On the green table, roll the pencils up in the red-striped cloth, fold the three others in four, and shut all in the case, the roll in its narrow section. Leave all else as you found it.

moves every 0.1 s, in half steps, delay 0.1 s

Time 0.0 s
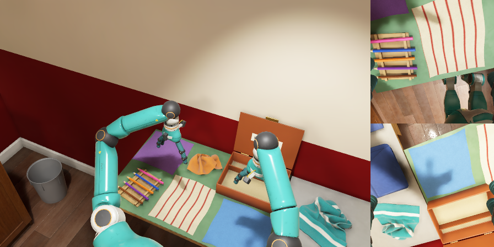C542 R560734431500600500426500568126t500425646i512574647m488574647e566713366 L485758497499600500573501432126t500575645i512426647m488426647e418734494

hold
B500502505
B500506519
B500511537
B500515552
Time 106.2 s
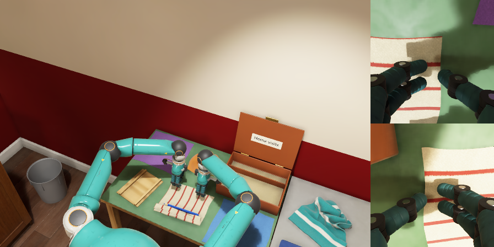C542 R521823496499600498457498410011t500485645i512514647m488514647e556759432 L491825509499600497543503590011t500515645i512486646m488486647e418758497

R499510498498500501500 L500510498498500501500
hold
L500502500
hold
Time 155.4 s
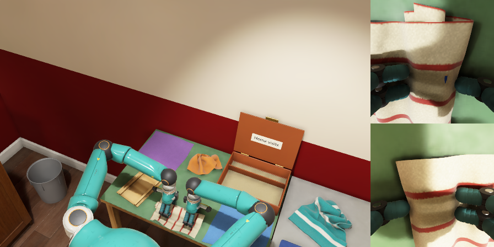C542 R508829464500600500459500409046t500468630i512531631m488531631e567758420 L481831474500600500543500590046t500532629i512469630m488469630e411756498

hold
Lt500502500
Li500498501
hold
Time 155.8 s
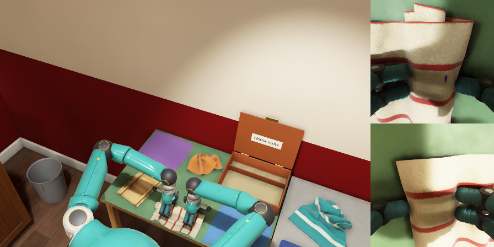C542 R508829464500600500459500409046t500468630i512531631m488531631e567758420 L481831474500600500543500590046t500533629i512469630m488469630e411756498

Lt500501501m500498502
hold
hold
hold
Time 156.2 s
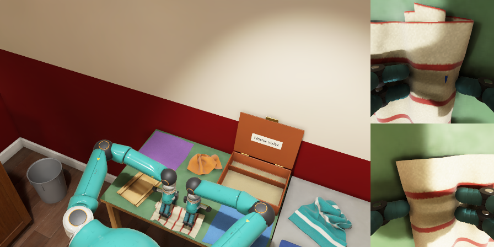C542 R508829464500600500459500409046t500468630i512531631m488531631e567758420 L481831474500600500543500590046t500533629i512469630m488469630e411756498

hold
hold
Li500498502
hold
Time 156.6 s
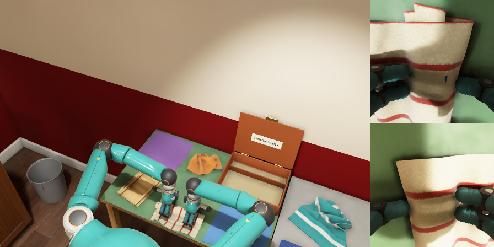C542 R508829464500600500459500409046t500468630i512531631m488531631e567758420 L481831475500600500543500590046t500533629i512468631m488469631e411756498

hold
Li500498501m500498502
hold
Lt500501501
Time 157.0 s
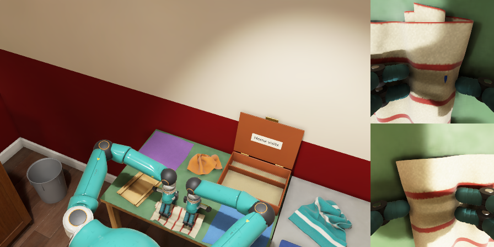C542 R508829464500600500459500409046t500468630i512531631m488531631e567758420 L481831475500600500543500590047t500533629i512468631m488469631e411756498

Lm500497502
Lt500501502
hold
Lt500502502
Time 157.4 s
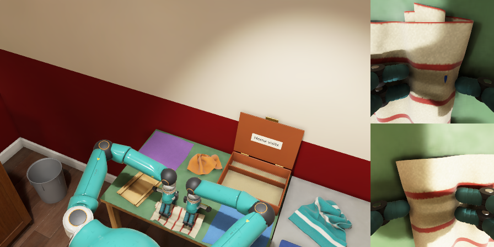C542 R508829464500600500459500409046t500468630i512531631m488531631e567758420 L481831475500600500543500590046t500532630i512468631m488469631e411756498

Li500498500
Lm500497501
hold
hold
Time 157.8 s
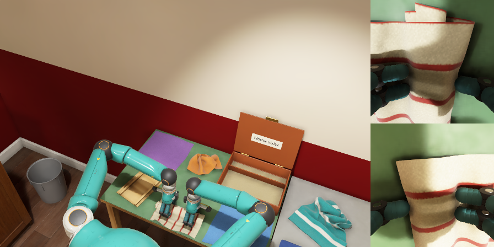C542 R508829464500600500459500409046t500468630i512531631m488531631e567758420 L481831475500600500543500590047t500532631i512468630m488468631e411756498

hold
hold
Li500499501
hold
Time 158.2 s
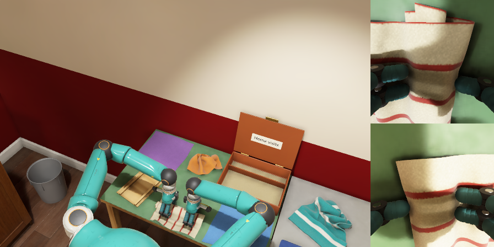C542 R508829464500600500459500409046t500468630i512531631m488531631e567758420 L481831475500600500543500590047t500532631i512468630m488468630e411756498

hold
Lm500498502
hold
hold
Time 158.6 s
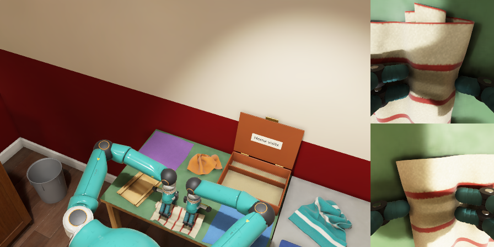C542 R508829464500600500459500409046t500468630i512531631m488531631e567758420 L481831475500600500543500590047t500533631i512468630m488468631e411756498

Li500499501
Lt500501500
Lt500500499
R500502502 Lm500499501
R500504502 Lt500498499i500501500m500501500
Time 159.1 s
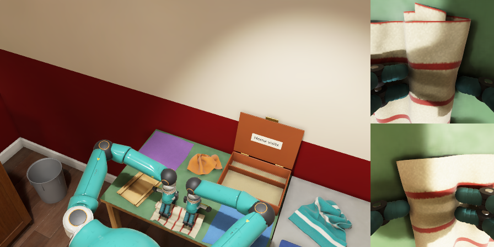C542 R508829464500600500459500409046t500468630i512531631m488531631e567758421 L481831475500600500543500590048t500533630i512468631m488468631e411756498

R500504500 Lt500496499i500503499m500503499
Li500504499m500503499
Lt500497499
Lt500497499i500504500m500504500
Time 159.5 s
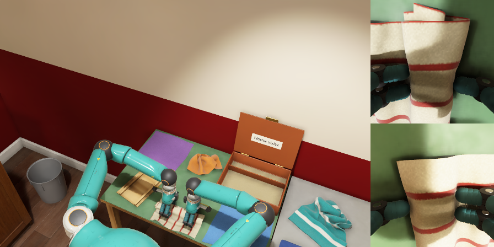C542 R508830464500600500459500409046t500468630i512531631m488531631e567758421 L481832474500600500543500590043t500530630i512470630m488470629e411756498

Lt500498499i500502500m500503500
Lm500502501
Rm500501500
Ri500500499 Lt500499500i500500501
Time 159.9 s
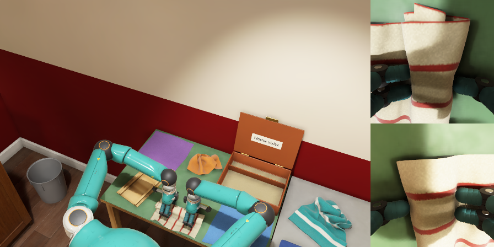C542 R508830464500600500459500409046t500468630i512531631m488531631e567758421 L481832474500600500543500590040t500530629i512472630m488471630e411756498

Rt500504500i500495500m500495500 Li500501501m500502501
Lt500496499i500503500m500503500
Rt500505500 L500506502t500495498i500504499m500505499
R502502500t500505500i500495500m500495500 Li500504499
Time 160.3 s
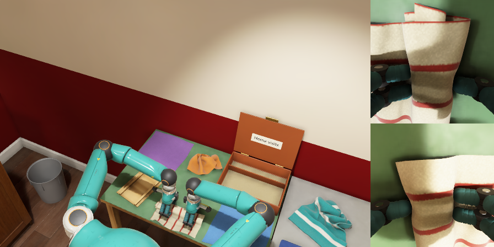C542 R508830464500600500459500409040t500471630i512528631m488528631e567758421 L481832474500600500543500590038t500528629i512472630m488473629e411757498

Ri500495500m500495500 Lt500496499
Rt500499500i500495500m500495500 Lt500496499i500504500
Rt500501499i500499500m500498500
Rt500504498i500497499m500497499 L500506500
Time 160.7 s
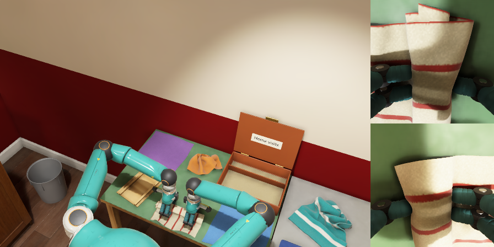C542 R508830464500600500459500409038t500471630i512525631m488525631e567758421 L481832475500600500543500590036t500528629i512473629m488474629e411757498

Rt500507497i500496498m500495498 Li500504500m500503500
Lt500495499
hold
Rt500506498
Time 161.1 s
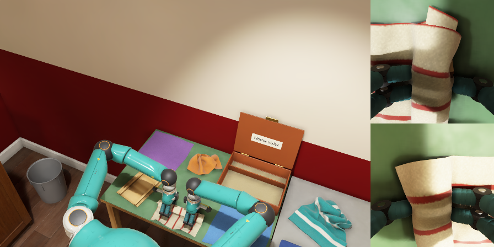C542 R508830464500600500459500409036t500472629i512525630m488525630e567758421 L481832474500600500543500590036t500528629i512474629m488475629e412757498

hold
R500502502
hold
Lm500503500
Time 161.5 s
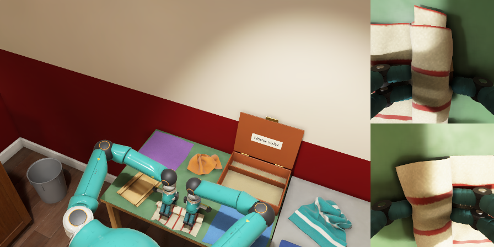C542 R508830464500600500459500409036t500472629i512525630m488525630e567758421 L481832474500600500543500590036t500528629i512474629m488475629e412757498

Li500504500
hold
hold
L500506502m500503500
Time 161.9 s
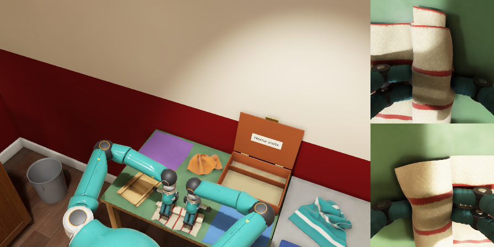C542 R508830464500600500459500409036t500472629i512525630m488525630e567758421 L481832474500600500543500590036t500527629i512474629m488475629e412757498

hold
hold
hold
hold
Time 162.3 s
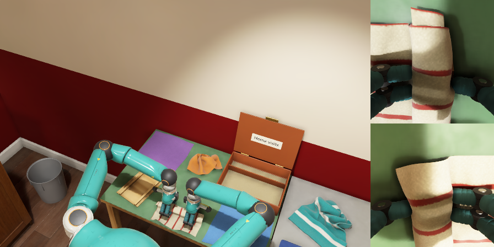C542 R508830464500600500459500409036t500472629i512525630m488525630e567758421 L481832475500600500543500590036t500527629i512474629m488475629e412757498

hold
hold
Li500504500
hold
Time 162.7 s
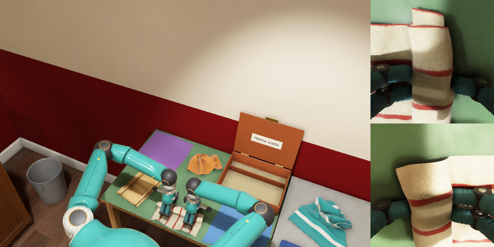C542 R508830464500600500459500409036t500472629i512525630m488525630e567758421 L481832475500600500543500590036t500528629i512474629m488475629e412757498

hold
hold
hold
hold
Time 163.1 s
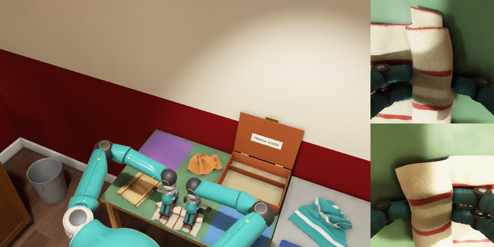C542 R508830464500600500459500409036t500472629i512525630m488525630e567758421 L481832475500600500543500590036t500528629i512474629m488475629e412757498

hold
hold
hold
hold
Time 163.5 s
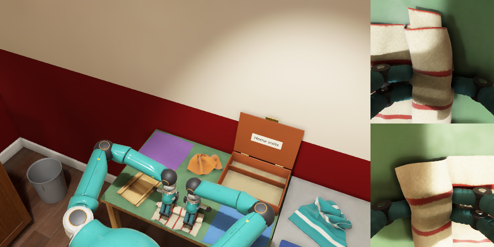C542 R508830464500600500459500409036t500472629i512525630m488525630e567758421 L481832475500600500543500590036t500528629i512474629m488475629e412757498

hold
hold
hold
hold
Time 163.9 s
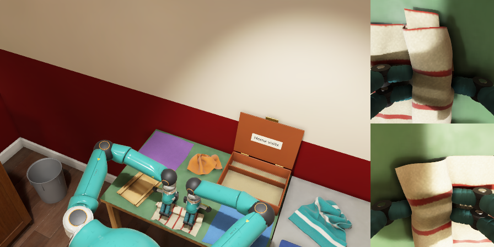C542 R508830464500600500459500409036t500472629i512525630m488525630e567758421 L481832475500600500543500590036t500528629i512474629m488475629e412757498

hold
hold
hold
hold
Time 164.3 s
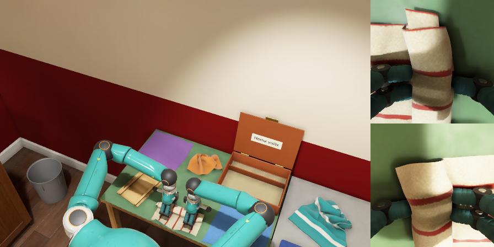C542 R508830464500600500459500409036t500472629i512525630m488525630e567758421 L481832475500600500543500590036t500528629i512474629m488475629e412757498

hold
hold
hold
hold
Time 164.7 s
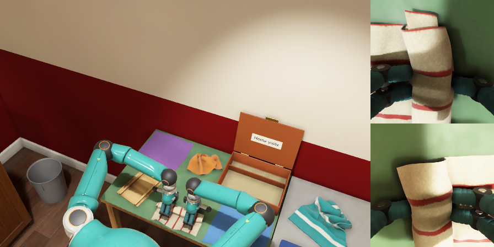C542 R508830464500600500459500409036t500472629i512525630m488525630e567758421 L481832475500600500543500590036t500528629i512474629m488475629e412757498

hold
hold
hold
hold
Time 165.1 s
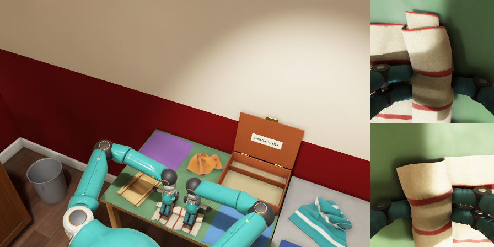C542 R508830464500600500459500409036t500472629i512525630m488525630e567758421 L481832475500600500543500590036t500528629i512474629m488475629e412757498

hold
hold
hold
hold
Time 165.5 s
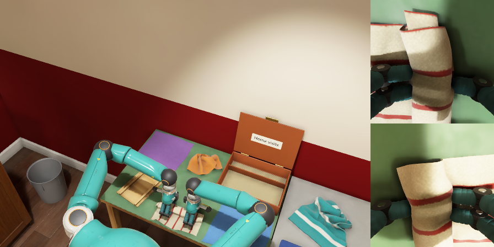C542 R508830464500600500459500409036t500472629i512525630m488525630e567758421 L481832475500600500543500590036t500528629i512474629m488475629e412757498

hold
hold
hold
hold
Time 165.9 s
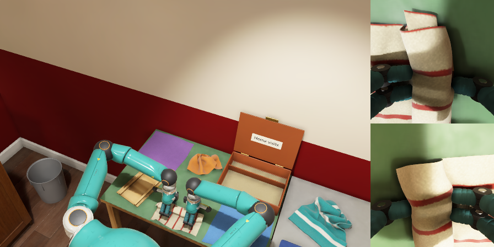C542 R508830464500600500459500409036t500472629i512525630m488525630e567758421 L481832475500600500543500590036t500528629i512474629m488475629e412757498

hold
hold
hold
hold
